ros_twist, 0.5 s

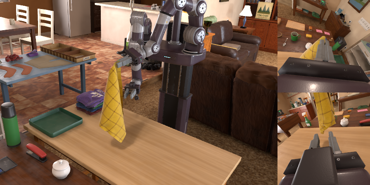R 366 -57 1025, 92 39 -9, 39 -92 -8, 30. L 553 17 1291, 90 -32 -30, -25 -93 25, 2. Base. Camera 1546 858 1711, -75 -53 -40, -60 80 5

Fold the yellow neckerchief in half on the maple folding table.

right_twist: {linear: {x: 0.000, y: 0.000, z: 0.000}, angular: {x: 0.00, y: 0.00, z: 0.00}}
right_gripper: {position: 0.030}
left_twist: {linear: {x: 0.000, y: 0.000, z: 0.000}, angular: {x: 0.00, y: 0.00, z: 0.00}}
left_gripper: {position: 0.000}
cmd_vel: {linear: {x: 0.000, y: 0.000}, angular: {z: 0.000}}
